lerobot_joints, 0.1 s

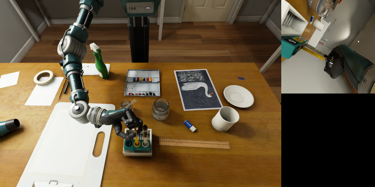R joints 55 25 -57 53 -30 56 -4, 707 13 192, 76 64 -5, -64 77 6, 0, tips 18 37 106, 19 54 108, 7 45 63, -10 43 56, -22 42 51. Torso joints 690. Base. Camera 893 38 685, -60 -3 -80, -1 100 -3
{"j1.pos": 54.5, "j2.pos": 24.6, "j3.pos": -57.4, "j4.pos": 53.3, "j5.pos": -30.3, "j6.pos": 55.7, "j7.pos": -4.2, "grip.pos": 0, "thumb_x.pos": 17.9, "thumb_y.pos": 37.0, "thumb_z.pos": 105.6, "index_x.pos": 19.1, "index_y.pos": 53.6, "index_z.pos": 107.7, "middle_x.pos": 6.5, "middle_y.pos": 44.6, "middle_z.pos": 63.2, "ring_x.pos": -10.1, "ring_y.pos": 42.8, "ring_z.pos": 56.1, "little_x.pos": -21.9, "little_y.pos": 42.0, "little_z.pos": 51.0, "t1.pos": 690.4, "forward.pos": 0.0, "left.pos": 0.0, "turn_left.pos": 0.0}

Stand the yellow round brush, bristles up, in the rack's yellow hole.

{"j1.pos": 54.2, "j2.pos": 24.3, "j3.pos": -57.3, "j4.pos": 52.6, "j5.pos": -30.3, "j6.pos": 56.0, "j7.pos": -4.8, "grip.pos": 0, "thumb_x.pos": 20.6, "thumb_y.pos": 54.6, "thumb_z.pos": 94.8, "index_x.pos": 23.1, "index_y.pos": 35.6, "index_z.pos": 92.9, "middle_x.pos": 6.5, "middle_y.pos": 45.0, "middle_z.pos": 63.9, "ring_x.pos": -10.5, "ring_y.pos": 42.2, "ring_z.pos": 56.7, "little_x.pos": -21.2, "little_y.pos": 41.1, "little_z.pos": 51.6, "t1.pos": 690.4, "forward.pos": 0.0, "left.pos": 0.2, "turn_left.pos": 0.0}
